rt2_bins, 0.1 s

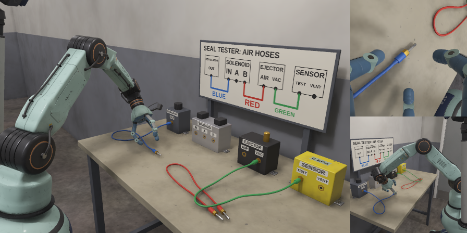R 454 108 912, -3 -67 -74, -88 -33 34, 76, tips 0 -46 147, 40 23 147, -39 23 146. Base. Camera -160 -843 1388, 59 75 -32, 79 -62 0

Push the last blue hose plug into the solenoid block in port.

0 128 128 128 128 128 128 120 128 128 128 128 128 128 128 128 128 128 128 128
